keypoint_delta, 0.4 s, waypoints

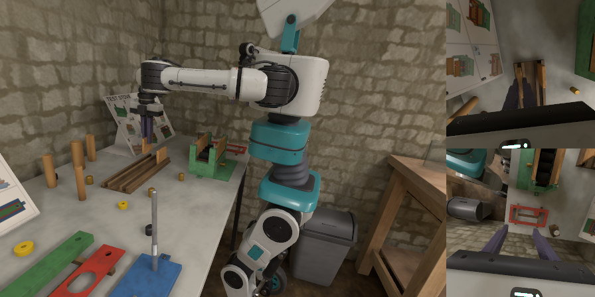R 106 158 1156, 0 100 0, -97 0 23, 68. L -301 328 906, 0 100 0, 98 0 -22, 11. Base. Camera 430, 4 34 94, 99 -10 0

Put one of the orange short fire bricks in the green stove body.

R500500500 L525425491492501507512501495 B500500500
